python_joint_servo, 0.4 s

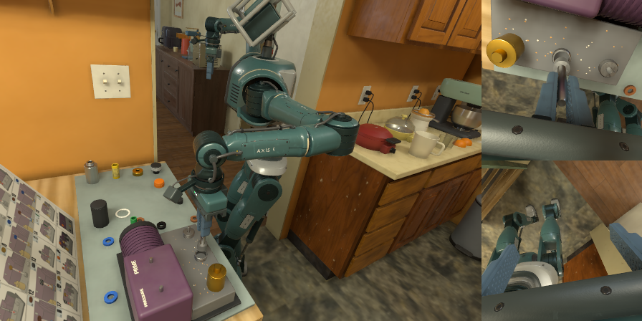R joints -1 123 35 136 -44 86 -125, 252 -243 345, 0 0 -100, 0 -100 0, 110. L joints 85 124 -91 109 91 -85 15, 180 591 157, 0 0 -100, 50 -87 0, 11. Torso joints 464. Base. Camera 157 1067 604, -8 -88 -47, -99 1 13
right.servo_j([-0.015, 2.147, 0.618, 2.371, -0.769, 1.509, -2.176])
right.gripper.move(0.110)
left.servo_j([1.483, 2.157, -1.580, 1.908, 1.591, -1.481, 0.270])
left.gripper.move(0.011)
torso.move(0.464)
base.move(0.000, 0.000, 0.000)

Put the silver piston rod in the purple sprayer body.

right.servo_j([-0.015, 2.146, 0.617, 2.371, -0.771, 1.508, -2.176])
left.servo_j([1.482, 2.155, -1.624, 1.904, 1.580, -1.430, 0.275])
left.gripper.move(0.008)
